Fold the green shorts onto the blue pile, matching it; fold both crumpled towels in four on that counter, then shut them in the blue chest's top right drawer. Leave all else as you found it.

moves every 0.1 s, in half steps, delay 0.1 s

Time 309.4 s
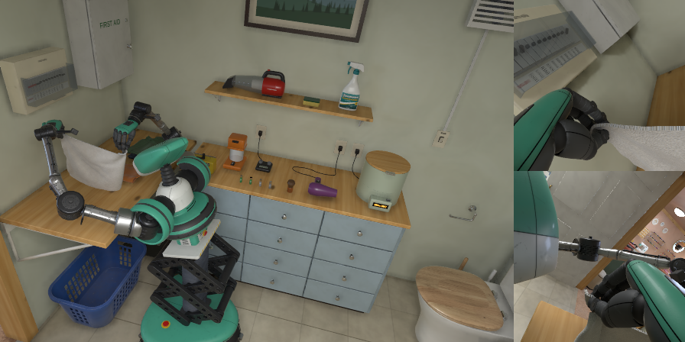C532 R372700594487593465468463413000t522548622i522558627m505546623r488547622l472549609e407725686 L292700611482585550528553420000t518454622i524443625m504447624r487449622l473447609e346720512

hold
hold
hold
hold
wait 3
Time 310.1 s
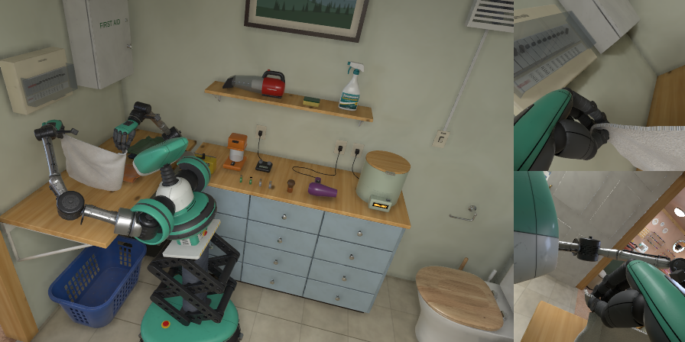C532 R372700594487593465468463413000t522548622i522558627m505546623r488547622l472549609e407725686 L292700611482585550528553420000t518454622i524443625m504447624r487449622l473447609e346720512

hold
hold
hold
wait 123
R501500504500506500500t498524487i497476490 L499500494500498500500t501476487
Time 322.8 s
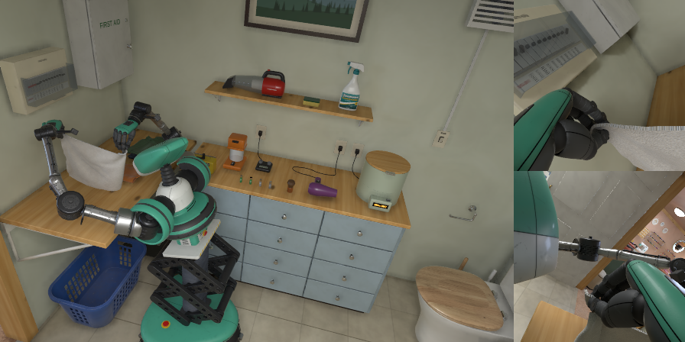C532 R372700594487593465467463413000t522548622i522558627m505546623r488547622l472549609e407725686 L292700611482585550528553420000t518454622i524443625m504447624r487449622l473447609e346720512

R500500510498514500500t497523488i497477491m500498499 L499502488500494500500t501477488i496517493m501505497
R501500514498518500500t497522489i497478491 L498502484500492500500t501478489i496516494m501505498
R504502516498518498500t497521489 L498500482500494500500t501479490
R502504516498520498500 L498502482500494498500t501480490i496515494
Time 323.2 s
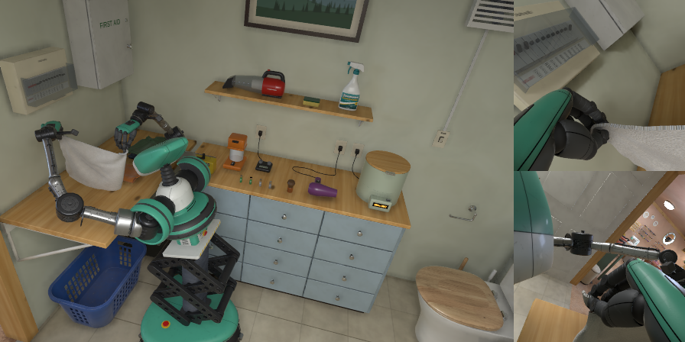C532 R372701598482592466456462419000t522547623i527557627m505546623r488547622l472549609e411725689 L292700608480585549532553422000t517455623i523442626m505447624r487449622l473447609e346720509

R498502517498520498500t496521489i493480492m500499499 L497504480500492498500
R498502517498522500500 L497502478500490498500m500504498
R498502519496524501500t496521490 L499502478500490498500
R499504521496524499500 L499502478498490500500t502480491
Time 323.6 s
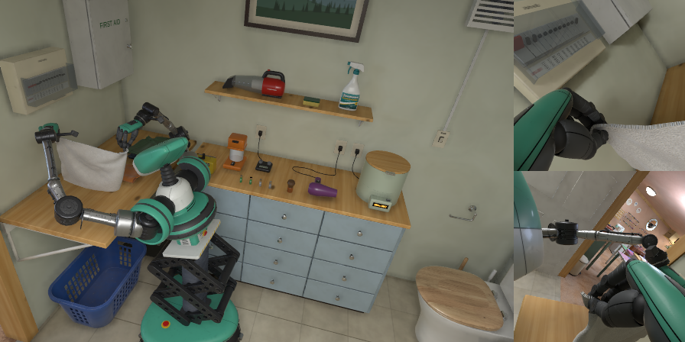C532 R371701602477591467443460429000t521548623i525557627m505546623r488547622l472549609e417725692 L291702603478585547539552424000t516454622i521442626m504448624r487449622l473447609e347721504

R499504521498526498500 L499502478498490500500
R497504521498528498500 L501504477500490498500
R494504520498528498500 L500504475500488498500i499516494r500501500l500501500
R494502520496528501500t497520490 L502502473498488498500m500505498
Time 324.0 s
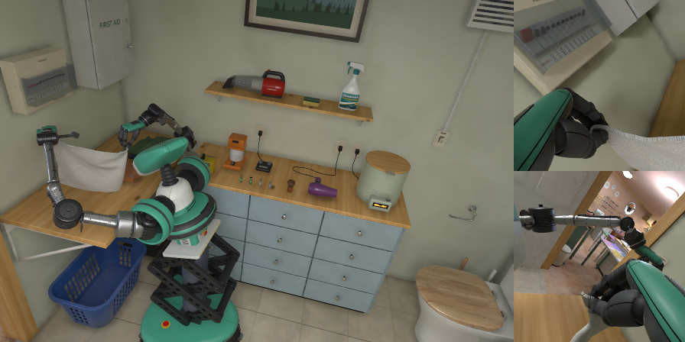C532 R370702606472591470430459441000t521548623i525558627m505547623r488547622l472549609e423725694 L290702598475586545545552427000t516454623i522442626m504447624r487449622l473448610e348721499

R493504522496530501500e530494507 L504502472498488498500
R493504524498530498500 L504504474498488500500
R491504525498530498500 L504504474500488500500
R489504523496532499500 L504506472500488498500e513494475
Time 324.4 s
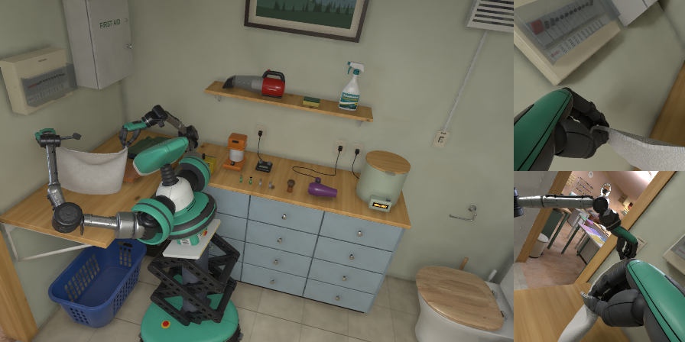C532 R368703611466590474419458459000t521548623i525558627m505547623r488547622l472549609e428724695 L291703593471586542552551431000t516454623i522442626m504447624r487450622l473448609e351721493

R488506521496532499500 L504506472498488498500
R488504521494532499500 L506502474498488498500
R487504524491532498500 L508504473498486498500
R485504524489532496500 L510504473498486498500
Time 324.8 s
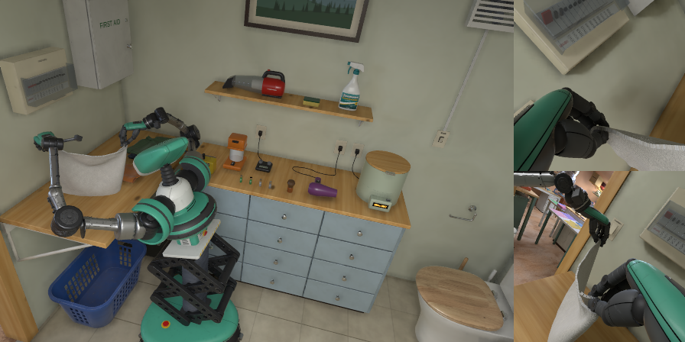C532 R364705617461590478411458486000t521548623i525558628m505547623r488547622l472549609e430723695 L292705586468587537560549437000t516454623i522442626m504447624r487450622l473448609e353720488

R485504524489532496500 L510504473500486498500
R483506522489534496500 L511504475500486498500
R482504521489534496500 L511506475498486498500
R480504521489532496500 L511504475498488498500
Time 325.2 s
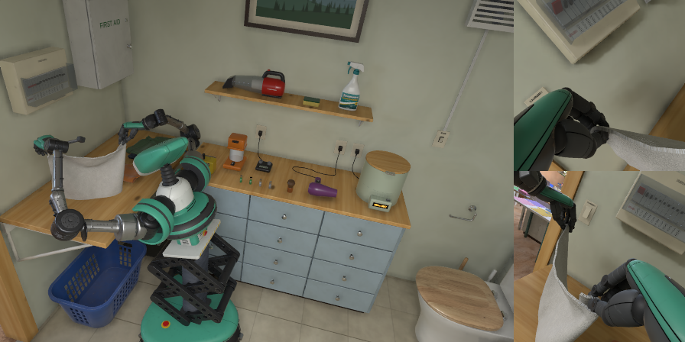C532 R360706622458589480409460513000t521548623i525558628m505547623r488547622l472549609e430722695 L295706580465588533567548443000t516454623i522442626m504447624r487450622l473448609e356720484

R480504521489532496500e497488497 L513504475498488498500
R480506521487532497500 L513504476498486498500
R480504521487532497500 L513506476500486498500
R478504519489532496500 L515504478500486498500e516492482
